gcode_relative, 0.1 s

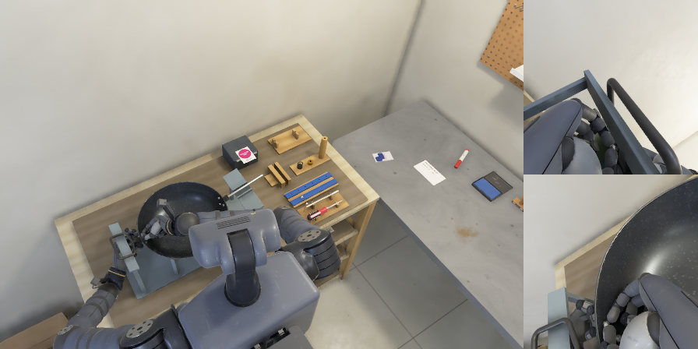R 554 114 176, 14 87 -48, 80 -39 -46, 0, tips 17 33 106, 19 52 108, 6 44 74, -10 40 66, -21 39 60. L 557 117 178, -4 -94 35, -99 -1 -14, 0, tips 17 -36 106, 19 -54 107, 7 -44 65, -10 -43 57, -22 -41 52. Base. Camera -294 184 1478, 52 -34 -78, -52 -85 2

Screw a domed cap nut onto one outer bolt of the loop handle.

T1 G91 G1 X-0.7 Y0.4 Z0.0 A1.1 B10.2 C-5.5 S0.0
T1 M100 (thumb) 0.4 2.6 -0.5
T1 M100 (index) 0.6 -2.2 -0.6
T1 M100 (middle) 0.0 0.0 -1.6
T1 M100 (ring) 0.1 0.0 -2.2
T1 M100 (little) 0.4 0.0 -1.5
T2 G91 G1 X0.0 Y0.0 Z0.0 A0.0 B0.0 C0.0 S0.1
